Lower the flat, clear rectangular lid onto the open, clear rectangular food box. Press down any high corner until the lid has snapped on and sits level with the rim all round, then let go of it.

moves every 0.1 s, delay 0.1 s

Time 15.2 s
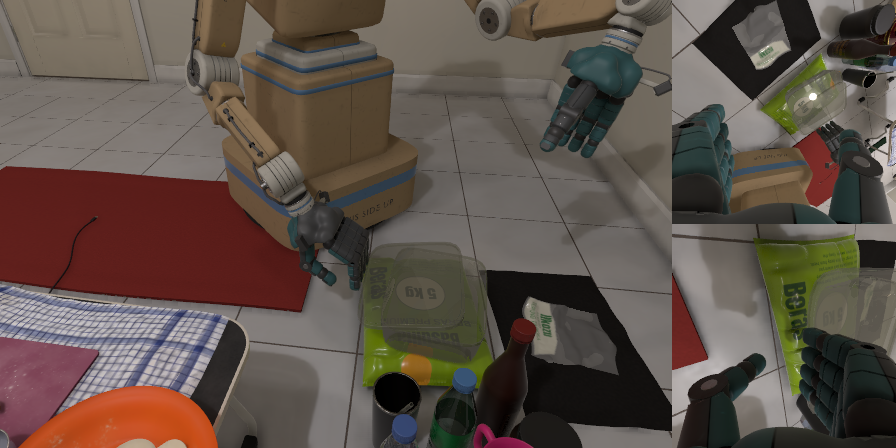C534 R504659438548587487584450477051t500460680i543536683m514536683r486536683l457536683e427568508 L614587457467594488439469427156t500597680i543407683m514407683r486407683l457407683e598541537

hold
hold
hold
R497498502
R494497502
R493497502
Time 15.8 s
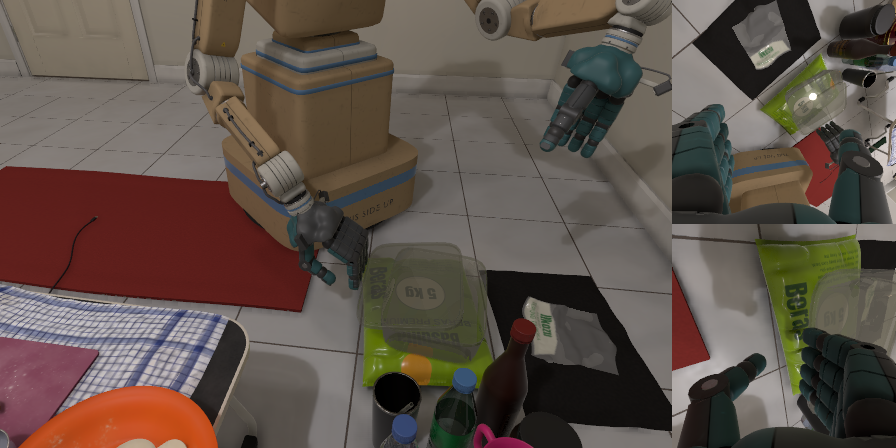C534 R503659439548587487584450477050t500460680i543536683m514536683r486536683l457536683e426568509 L614587457467594488439469427156t500597680i543407683m514407683r486407683l457407683e598541537

R495497502
R497498501
hold
hold
hold
R502502500
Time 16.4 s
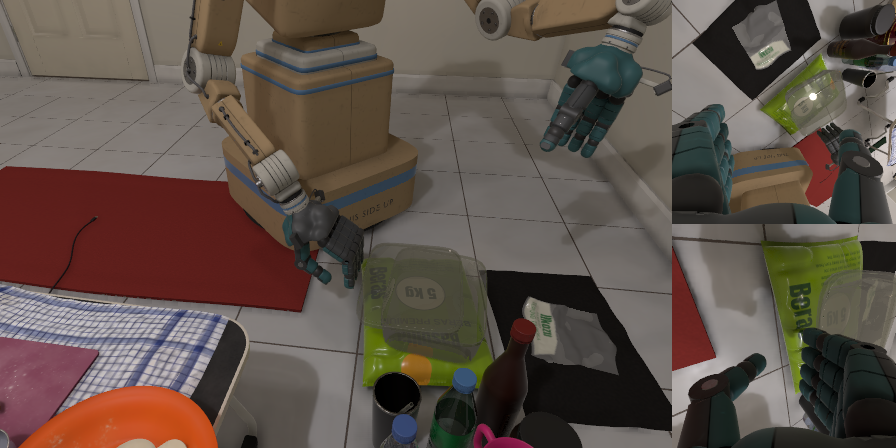C534 R502658439548587487584450477050t500460680i543536683m514536683r486536683l457536683e424568510 L614587457467594488439469427156t500597680i543407683m514407683r486407683l457407683e598541537

R505505499500501500500
R511504498
R515500497
R517498497499500500500
R517498497
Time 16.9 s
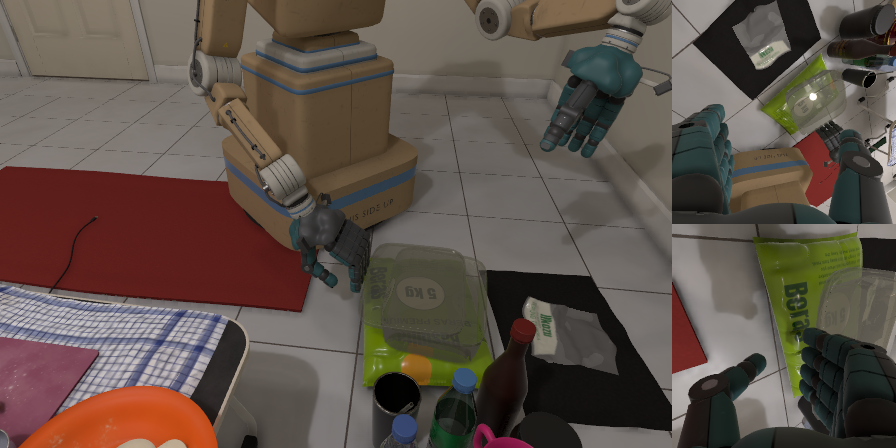C534 R506661438548587487583450476050t500460680i543536683m514536683r486536683l457536683e429569508 L614587457467594488439469427156t500597680i543407683m514407683r486407683l457407683e598541537

R517499497
R517499497
R515498497
R512498498
R510498498
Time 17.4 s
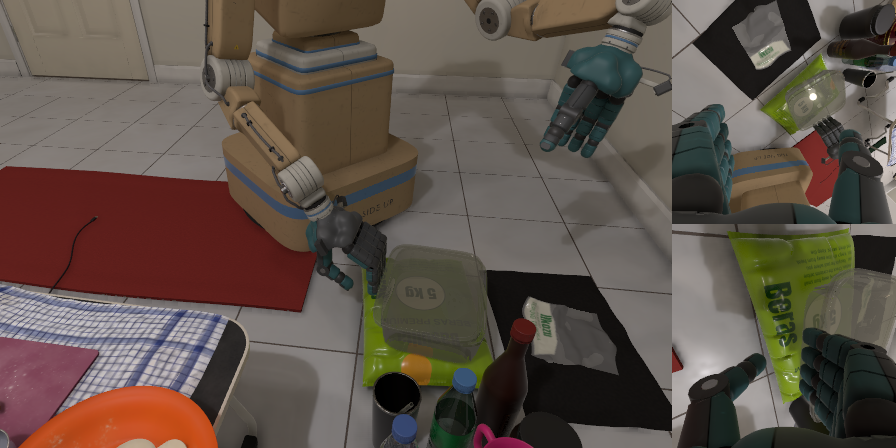C534 R515661437548587486584450477050t500460680i543536683m514536683r486536683l457536683e436570506 L614587457467594488439469427156t500597680i543407683m514407683r486407683l457407683e598541537

R506497499
R499490500500500501500
R494480501501500502500
R496467501502500506500
R504458499503500510500
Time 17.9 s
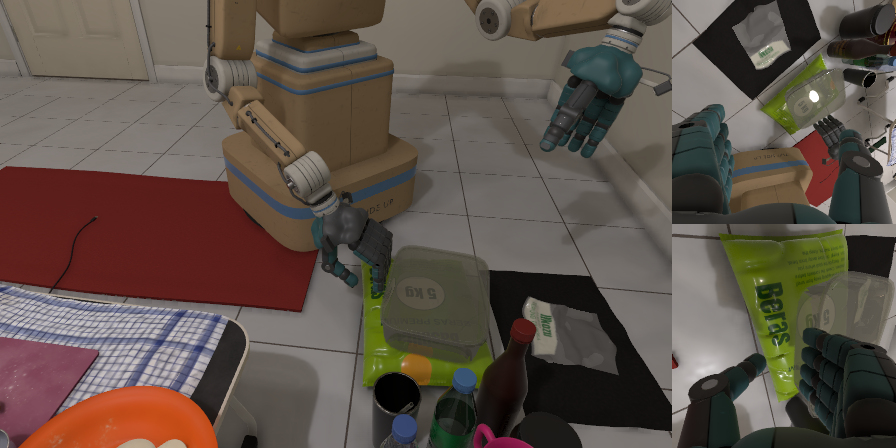C534 R516655436546588487585453476050t500460680i543536683m514536683r486536683l457536683e436570507 L614587457467594488439469427156t500597680i543407683m514407683r486407683l457407683e598541537

R518463495504500513500
R529477491504500514500
R541489487504500514500
R547498485504500515500
R551501484504500515500
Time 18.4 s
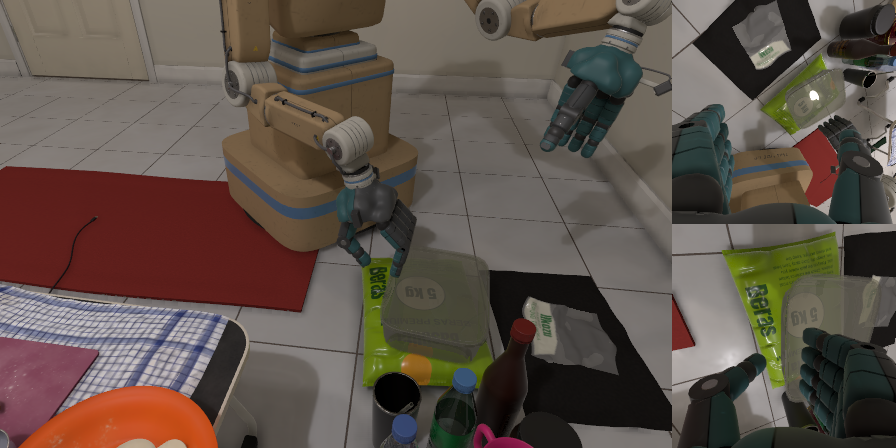C534 R530643432523597493593476473050t500460680i543536683m514536683r486536683l457536683e461570494 L614587457467594488439469427156t500597680i543407683m514407683r486407683l457407683e598541537

R548502485504499513500
R541504488503499510500
R532506491501500508500
R523507495500500505500
R516506496500500502500
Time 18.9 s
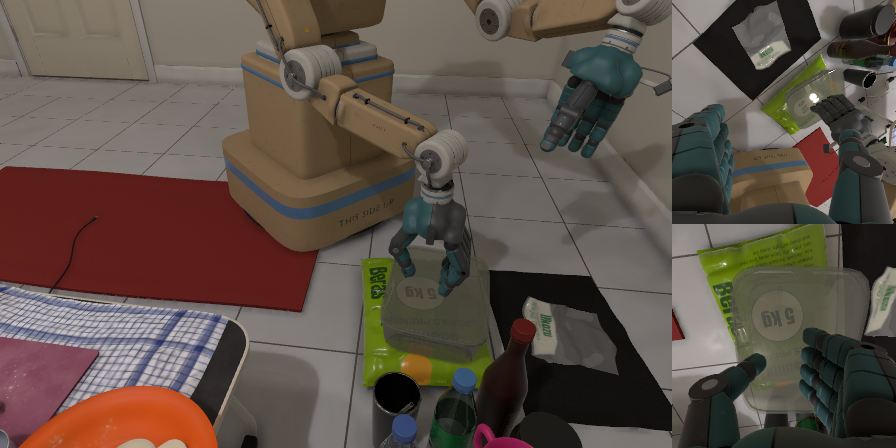C534 R550647425502600499596498473050t500460680i543536683m514536683r486536683l457536683e488558479 L614587457467594488439469427156t500597680i543407683m514407683r486407683l457407683e598541538

R508503498
hold
R499497501500500499500
hold
hold
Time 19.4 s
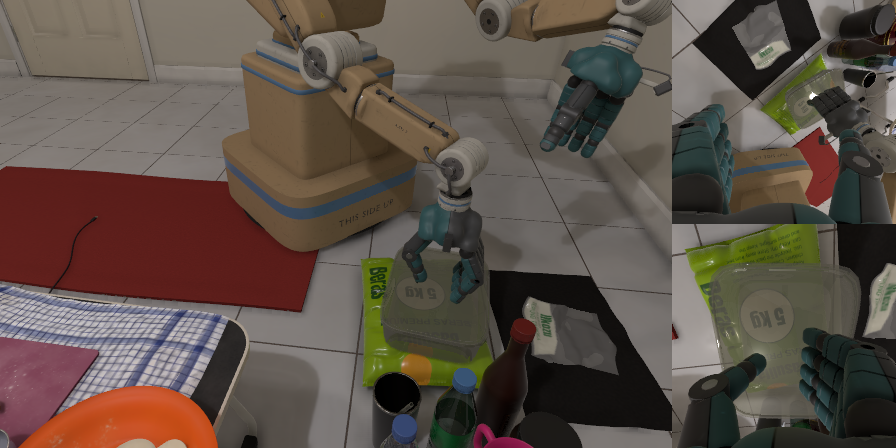C534 R555649424500600500596500473050t500460680i543536683m514536683r486536683l457536683e495551474 L614587458467594488439469427156t500597680i543407683m514407683r486407683l457407683e598541538

hold
R498501501
R498503502
R499504502
R498506502
R498508502
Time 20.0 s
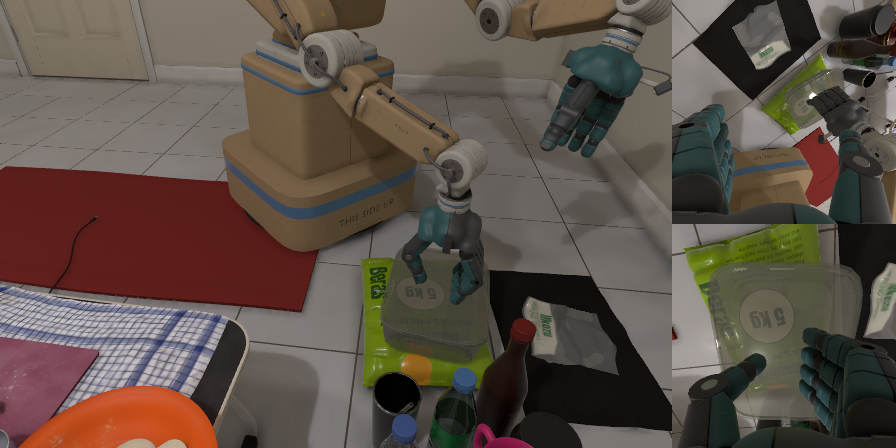C534 R556650424500600500596500473050t500460680i543536683m514536683r486536683l457536683e497550473 L614587458467594488439469427156t500597680i543407683m514407683r486407683l457407683e598541538

R497508502
R497508502t500502500i500502501m500502501r500502501l500502501
Rt500503500
R496508503i500503501m500503501r500503501l500503501
Rt500504500
